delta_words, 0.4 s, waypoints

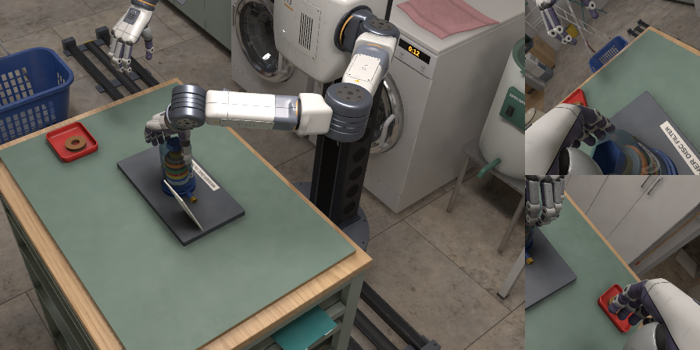R -287 909 1332, 0 100 0, -56 0 -83, 66, tips 15 6 124, 21 87 125, 4 88 126, -12 88 122, -28 90 109. L -170 965 1070, 0 100 -1, 58 -1 -81, 83, tips 16 3 124, 22 -96 126, 5 -95 125, -13 -95 122, -28 -95 107. Base. Camera 2024, 2 70 72, 100 -3 0

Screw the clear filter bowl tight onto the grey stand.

R right 0 close 1t500500500i500500500m500500500r500500500l501500500 L up 1 away 2 tipaway 1 ccw 44 tipleft 1 close 2t500499500i500502500m499501500r500499500l500499500 B500500500
